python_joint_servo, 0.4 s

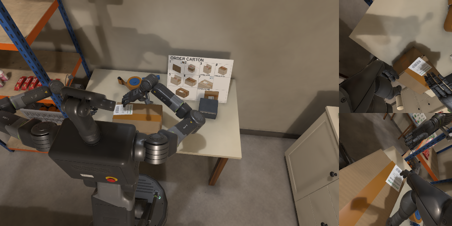R joints 55 29 -56 104 -104 81 140, 410 -40 981, 14 -8 -99, -16 98 -10, 96, tips 15 -36 106, 21 130 107, 4 131 108, -13 131 104, -31 125 83. L joints 68 78 -78 123 -68 63 -58, 320 181 1037, -8 -96 -27, 0 -27 96, 18, tips 15 -30 124, 21 -63 125, 4 -63 125, -13 -64 122, -27 -66 110. Torso joints 373. Base. Camera -364 -320 2047, 57 7 -82, 12 -99 0
right.servo_j([0.956, 0.509, -0.980, 1.819, -1.806, 1.416, 2.444])
right.gripper.move(0.096)
right.move_thumb(0.015, -0.036, 0.106)
right.move_index(0.021, 0.130, 0.107)
right.move_middle(0.004, 0.131, 0.108)
right.move_ring(-0.013, 0.131, 0.104)
right.move_little(-0.031, 0.125, 0.083)
left.servo_j([1.192, 1.358, -1.366, 2.152, -1.179, 1.093, -1.008])
left.gripper.move(0.018)
left.move_thumb(0.015, -0.030, 0.124)
left.move_index(0.021, -0.063, 0.125)
left.move_middle(0.004, -0.063, 0.125)
left.move_ring(-0.013, -0.064, 0.122)
left.move_little(-0.027, -0.066, 0.110)
torso.move(0.373)
base.move(0.000, 0.000, 0.000)

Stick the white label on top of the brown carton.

right.servo_j([0.913, 0.466, -1.023, 1.775, -1.880, 1.353, 2.423])
right.move_thumb(0.016, -0.036, 0.106)
right.move_index(0.022, 0.130, 0.107)
left.move_thumb(0.015, -0.030, 0.125)
